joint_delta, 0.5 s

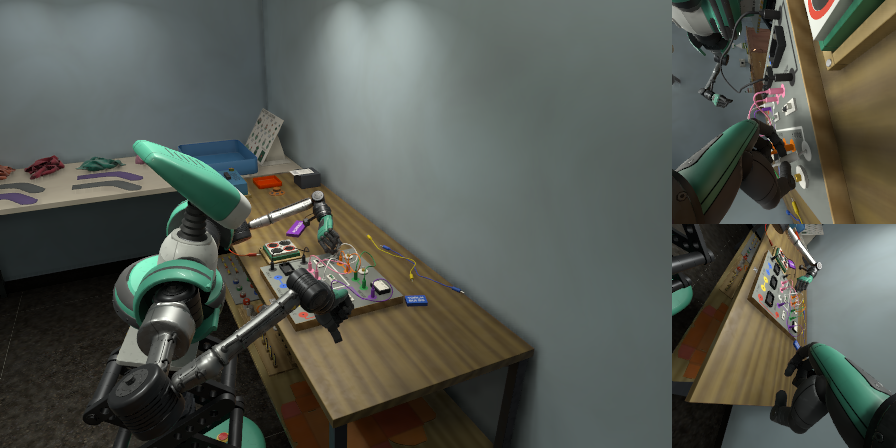R joints 106 96 -67 123 123 -71 -64, 437 -291 1006, 43 -3 -90, 8 100 0, 13, tips 18 28 106, 17 67 108, 7 44 74, -10 40 66, -22 39 60. L joints 34 59 1 81 115 -95 -137, 531 381 858, 63 -41 -65, 54 84 0, 1, tips 18 -35 106, 20 -56 108, 7 -45 63, -11 -43 55, -22 -42 50. Torso joints 149. Base. Camera 309 -1164 1667, 12 90 -41, 99 -13 0

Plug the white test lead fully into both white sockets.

R500499500500500500501501t500499500i500500500m500500500r500500500l500500500 L478509521504509495495499t501493497i501509494m500500500r500500500l500500500 B500500500
